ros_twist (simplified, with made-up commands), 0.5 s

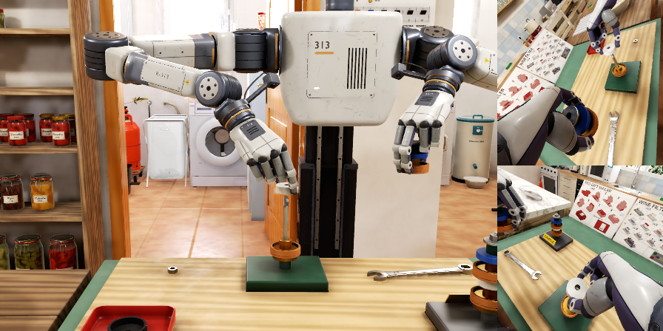R 442 -133 198, -17 39 -91, 91 41 0, 23, tips 15 19 124, 15 71 126, 6 45 63, -10 43 57, -22 42 51. L 408 106 235, 0 0 -100, -76 66 0, 51, tips 15 -13 124, 24 -79 126, 6 -79 126, -10 -43 56, -22 -42 51. Base. Camera 1378 -158 423, -98 -5 -20, -5 100 0

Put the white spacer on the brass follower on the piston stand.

right_twist: {linear: {x: 0.001, y: -0.003, z: -0.019}, angular: {x: 0.00, y: 0.00, z: 0.00}}
right_gripper: {position: 0.008}
right_thumb: {thumb_x: 0.000, thumb_y: 0.000, thumb_z: 0.000}
right_index: {index_x: 0.000, index_y: 0.000, index_z: 0.000}
right_middle: {middle_x: 0.000, middle_y: 0.000, middle_z: 0.000}
right_ring: {ring_x: 0.000, ring_y: 0.000, ring_z: 0.000}
right_little: {little_x: 0.000, little_y: 0.000, little_z: 0.000}
left_twist: {linear: {x: 0.000, y: 0.000, z: 0.000}, angular: {x: 0.00, y: 0.00, z: 0.00}}
left_gripper: {position: 0.036}
left_thumb: {thumb_x: 0.000, thumb_y: 0.000, thumb_z: 0.000}
left_index: {index_x: 0.000, index_y: 0.000, index_z: 0.000}
left_middle: {middle_x: 0.000, middle_y: 0.000, middle_z: 0.000}
left_ring: {ring_x: 0.000, ring_y: 0.000, ring_z: 0.000}
left_little: {little_x: 0.000, little_y: 0.000, little_z: 0.000}
cmd_vel: {linear: {x: 0.000, y: 0.000}, angular: {z: 0.000}}
